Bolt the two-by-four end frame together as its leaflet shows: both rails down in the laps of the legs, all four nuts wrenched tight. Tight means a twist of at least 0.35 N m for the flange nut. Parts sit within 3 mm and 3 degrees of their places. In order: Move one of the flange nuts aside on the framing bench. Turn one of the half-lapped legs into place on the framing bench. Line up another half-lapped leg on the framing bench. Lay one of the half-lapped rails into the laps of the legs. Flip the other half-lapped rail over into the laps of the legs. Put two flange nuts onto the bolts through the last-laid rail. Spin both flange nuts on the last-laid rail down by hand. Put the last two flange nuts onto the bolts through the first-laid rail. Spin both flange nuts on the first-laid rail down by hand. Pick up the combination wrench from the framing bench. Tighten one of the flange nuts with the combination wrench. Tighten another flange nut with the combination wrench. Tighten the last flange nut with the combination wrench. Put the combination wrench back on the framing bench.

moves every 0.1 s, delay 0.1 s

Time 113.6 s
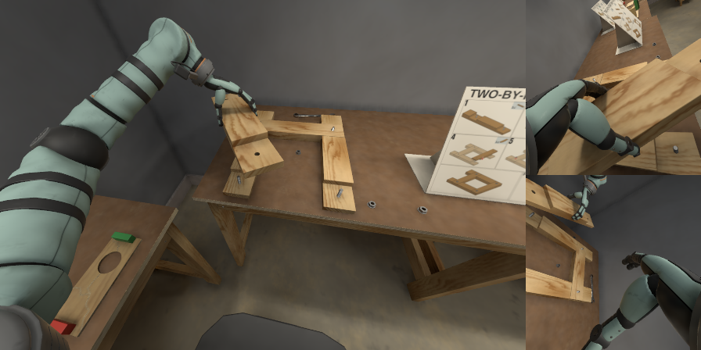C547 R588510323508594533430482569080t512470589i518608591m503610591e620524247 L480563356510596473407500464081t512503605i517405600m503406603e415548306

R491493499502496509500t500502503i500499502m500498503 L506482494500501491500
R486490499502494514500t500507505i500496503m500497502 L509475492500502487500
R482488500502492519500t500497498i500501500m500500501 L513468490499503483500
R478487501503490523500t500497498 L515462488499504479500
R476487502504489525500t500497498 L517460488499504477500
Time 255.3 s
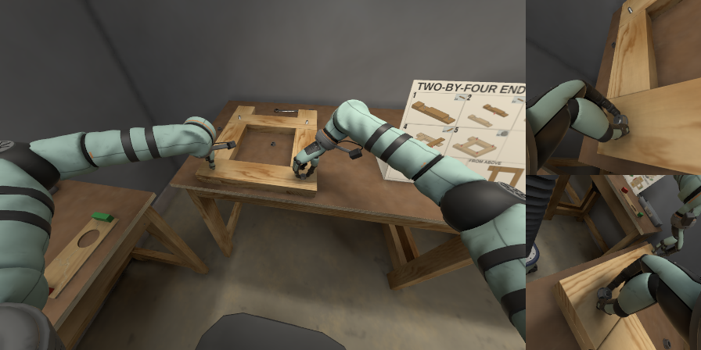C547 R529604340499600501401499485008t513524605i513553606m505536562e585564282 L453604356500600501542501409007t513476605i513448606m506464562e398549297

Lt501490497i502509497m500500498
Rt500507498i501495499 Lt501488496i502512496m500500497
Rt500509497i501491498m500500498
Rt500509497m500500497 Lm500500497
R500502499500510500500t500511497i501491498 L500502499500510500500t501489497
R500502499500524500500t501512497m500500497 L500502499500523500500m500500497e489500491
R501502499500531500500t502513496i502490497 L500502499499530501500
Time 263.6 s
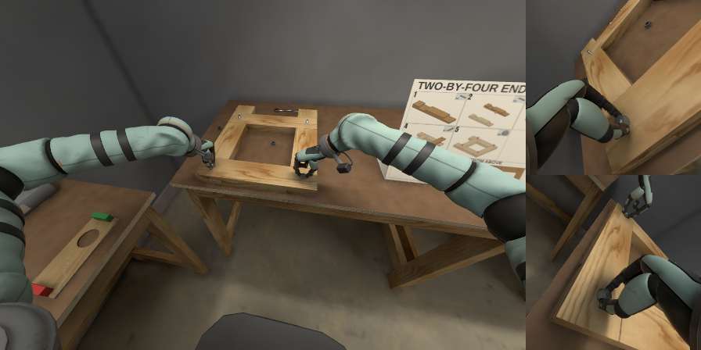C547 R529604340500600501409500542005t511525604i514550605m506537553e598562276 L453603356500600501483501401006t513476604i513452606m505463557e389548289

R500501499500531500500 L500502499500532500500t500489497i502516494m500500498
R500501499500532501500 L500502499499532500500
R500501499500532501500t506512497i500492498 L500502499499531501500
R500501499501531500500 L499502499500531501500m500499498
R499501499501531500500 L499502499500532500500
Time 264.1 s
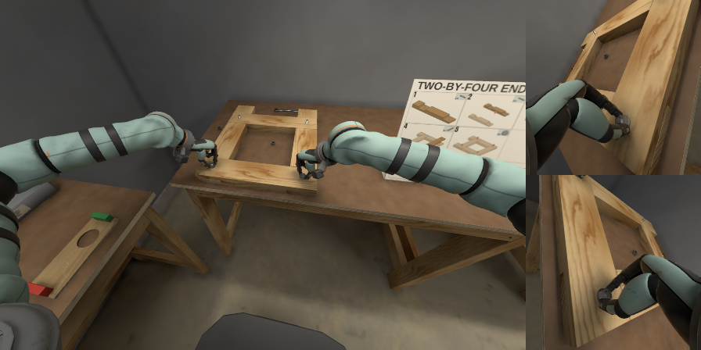C547 R529604340500600500454500589005t511525604i513550605m506538553e600556276 L453603356500600500426500433006t514476605i515452607m505463554e387548287

R499501499500531500500 L498502499500532500500
R499501499500531500500t506512496 L498502500500532501500
R499501499501532500500 L498502500500532501500
R499501499501532500500 L498503499500532501500
R498501499500532500500 L498503500500532501500
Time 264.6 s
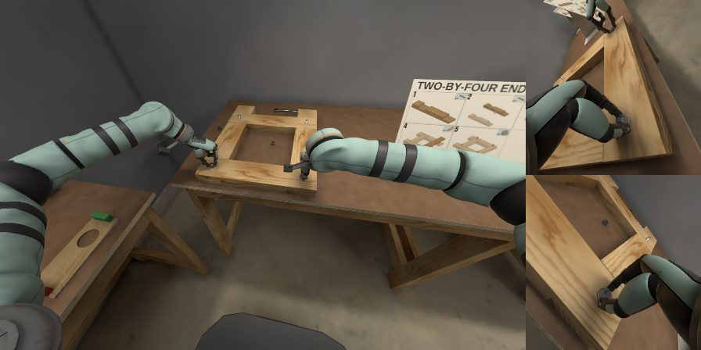C547 R529604340499600500511500599006t513525604i513550605m506538553e594553280 L453603356500600501401500487006t515476605i515452607m505462552e392555292

R498501499500526499500 L498503500499527501500
R498501500500514499500 L498503500500515501500
L498503500500505501500
R499501500 Lt496489496
hold
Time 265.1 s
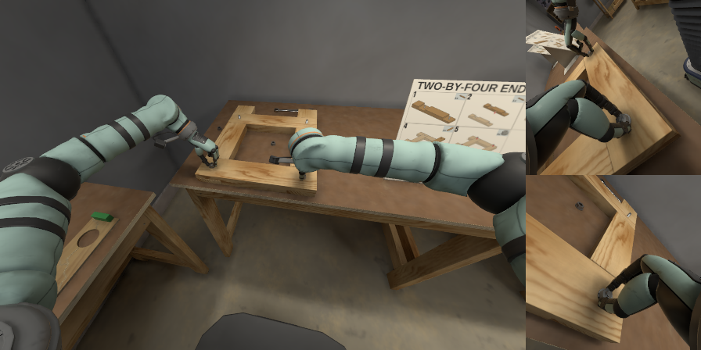C547 R529603340500600500540500592005t514526604i513550605m506538553e586550284 L453603356501600500402501518006t516476605i514451607m505462552e399558298

R499499500 L499499500500500500500
hold
hold
hold
R500499499500500500500 L500499499500500500500
Lt495489497
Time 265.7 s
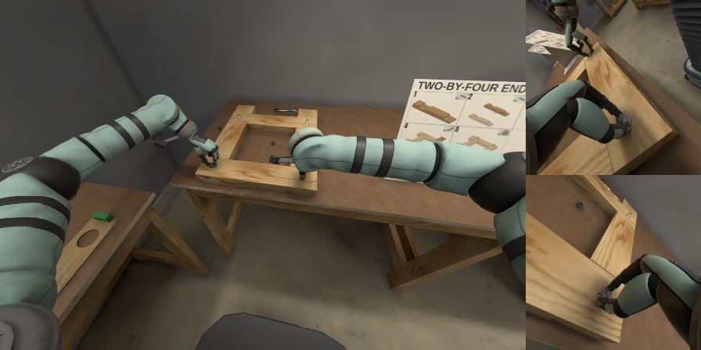C547 R530603340500600500540500592006t514526604i513550605m506538553e586550283 L454603356501600500401501517007t516476604i515452607m505462552e399558297

hold
hold
R500499499500500500500 L500498499500500500500
hold
hold
hold
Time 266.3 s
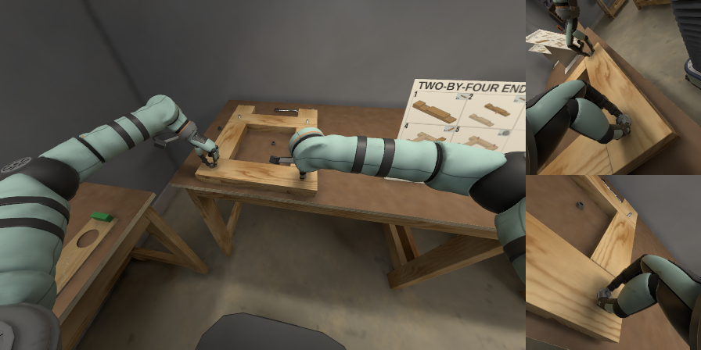C547 R530603339500600500540500592006t514526604i513551605m506538553e586550283 L454603355501600500401501517007t514477604i514452606m505462552e399558297

Rt503510498i501492497 Lt497489497i501514495
Rt501504499i500496499 Lt498495499i500506498
Rt500499500i500501500 Lt500501500i500499500
Lt500501500
Rt500498500i500502500 Lt500502500i501499500
Rt500498500i500502500 L501499499t500502500i500498500
Rt501496500i500504500 Lt500504500i500497500
Rt500495500i500509500m500499504 Lt499507500i499487498m500501504
Rt499497500i500509500 Lt498505500i498487498m500500505
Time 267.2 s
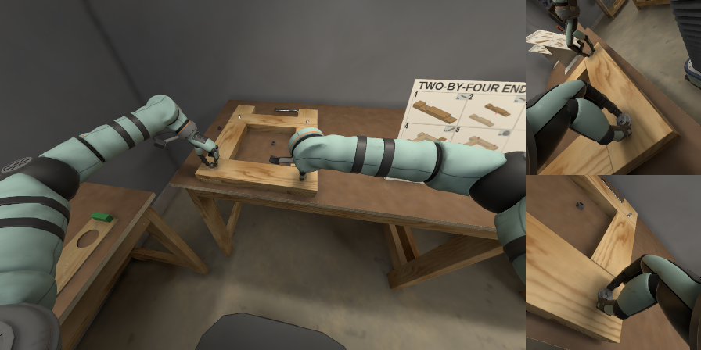C547 R530603339500600499540500592010t514522604i513553605m506538553e587550283 L454603355501600500401501517012t515480604i515449607m505462552e399558297

Ri500508500m499500506 Lt499502500m500500505
Rm499500505 Lt499498500i499498500m500500505
Rm500500505 Lt500497500i500502501m500500504
Li500503501m500501504
Rt499500500i499500500m500500502
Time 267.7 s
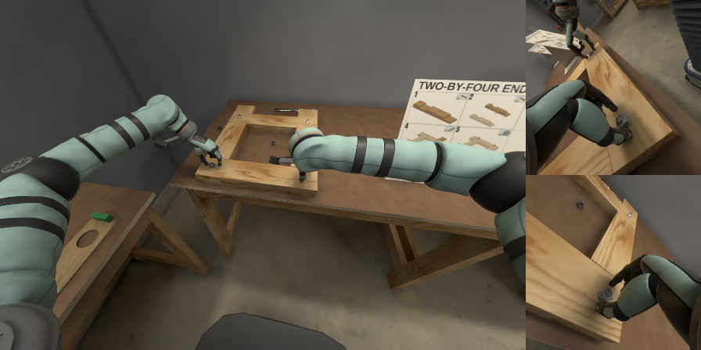C547 R530603339500600499540500592018t513519604i513563605m505537560e587550283 L454603355501600500401501517020t513483604i513438605m505463560e399558297

hold
Ri499499500
R501497499 L499497499t499500500
R500494499501501501500i500498500 L498495499501501501500
R499489499502501501500i500498500 L499490499502502501500
R500483499504500501500 L500484498503501500500
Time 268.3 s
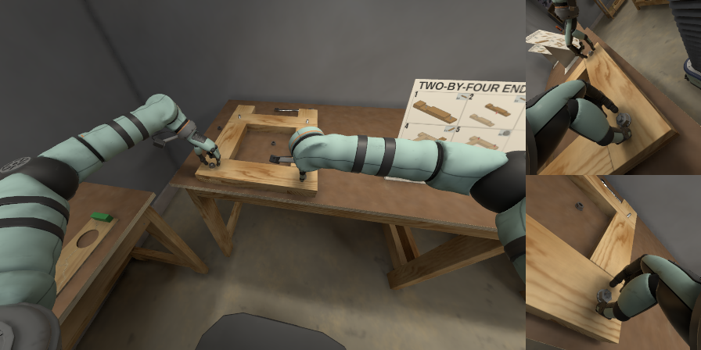C547 R530602339500600500540500592017t513519604i512562605m505536562e587549283 L453603355501600500402501518017t513482604i513440606m505464562e399557297

R501479498506500501500i500498500 L500480498505500500500
R501478497508500502500 L500477498508500500500
R501481497510500502500 L501480497510500499500
R501486497510500502500 L501485497510500499500
R501491498508500502500 L501490498508500499500
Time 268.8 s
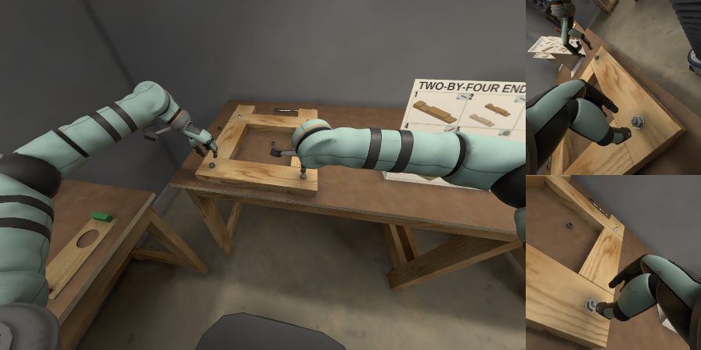C547 R529593340497599513540489591016t513519604i512560605m505536562e590545281 L453593355501599513402499518017t513482604i513440606m505464562e395553294

R501494498506500502500 L501494498505500499500
hold
L500498499501500500500
hold
L501498498
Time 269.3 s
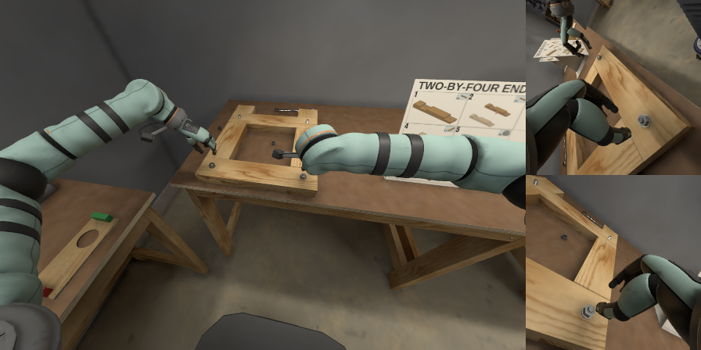C547 R530590339495597522541482590016t513519604i512560605m505536562e592545280 L453590355502598521402498518017t513482604i513440606m505464562e392552291

hold
B503502500
B511506499
B521512498
B530518498
B538522498
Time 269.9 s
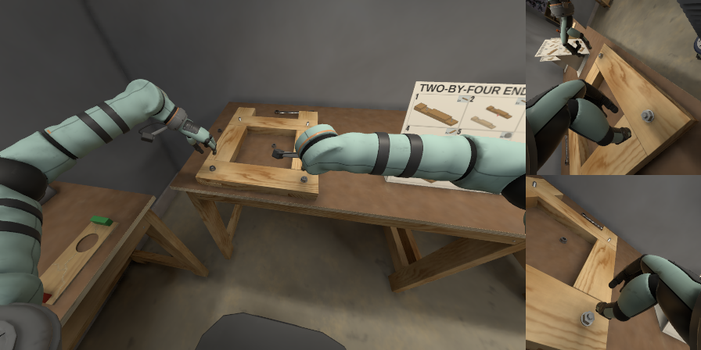C547 R529590341495597522541482589016t513519604i512560605m505536562e591546283 L453590356502598522402498518017t513482604i513440606m505464562e391553294

B545526497
R499498499 B550530496
B553532496
B555532496
B556532496
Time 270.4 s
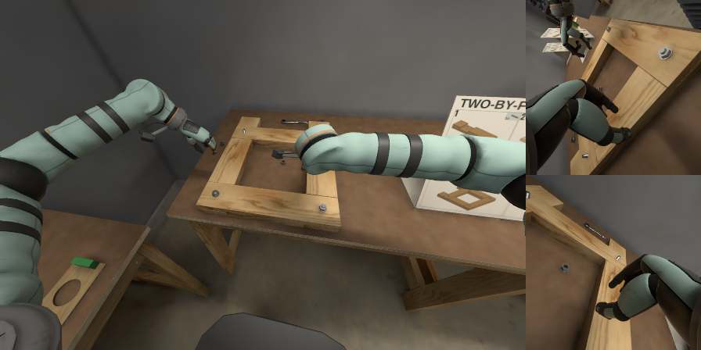C547 R529590340495597522541482590016t513519604i512560605m505536562e591545281 L453590356502598521402498518017t513482604i513440606m505464562e392552292

B554532497
B550530497
B545526497
B539522497
B531518498
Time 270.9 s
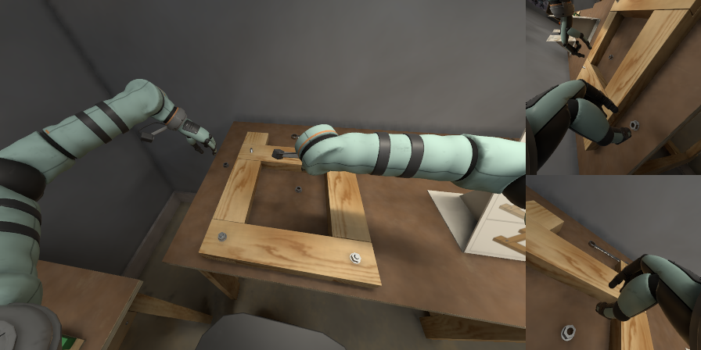C547 R530590339495598521541482590016t513519604i512560605m505536562e591545282 L453591355502598521402498518017t513482604i513440606m505464562e391552293

B521513499
B512507499
hold
hold
hold
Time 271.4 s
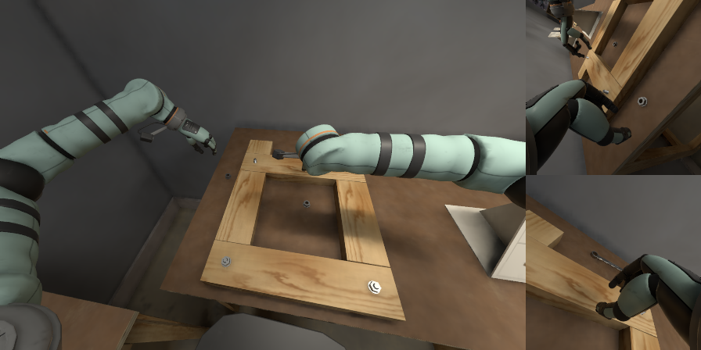C547 R530590339495598522541482590016t513519604i512560605m505536562e593545279 L453590354502598521402498518017t513482604i513440606m505464562e392552290

hold
hold
hold
hold
hold
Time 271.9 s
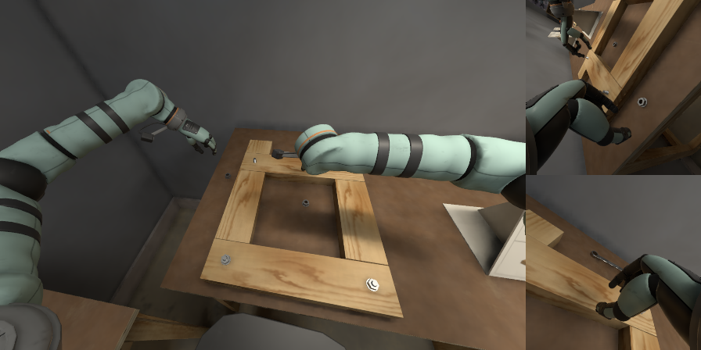C547 R529590340495598521541482590016t513519604i512560605m505536562e592545280 L453591355502598521402498518017t513482604i513440606m505464562e392552291

R501497496500497500500t500498500i500501500 L502497498500497500500t500501500i500499500
R501496494500494499500 L503497498500493500500
R501495490500490499500i500501500 L504496498500488499500
R501494485499485498500 L505495497499482498500
R501496480498479497500 L507494497499476498500
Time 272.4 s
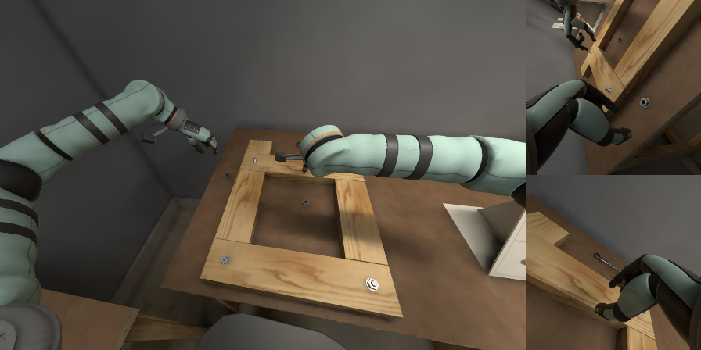C547 R529590338494598521535482592018t512518604i512561605m505536562e595545279 L454590355500598521401498511018t512482604i513439606m505464562e391551290

R501499478497476496500 L508493496499472497500
R501504478494475495500 L509494496499470496500
R501510479492476494500 L509496497499470496500
R500515483492480495500 L508497497498470495500
R500519487492484496500 L508499497498470495500
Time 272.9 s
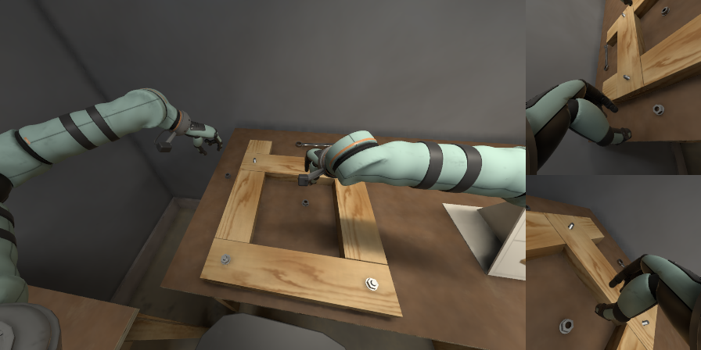C547 R529591326496599510488489599019t512517604i512561605m505536562e605546273 L458588354495598518410504456019t512482604i513439606m505464562e387546286

R500519491494490497500 L508500497498470495500
R501517494496494498500 L509501497497470495500
R501512496 L509503497497470496500
R501507498 L508505497497470496500
L508505497496469496500
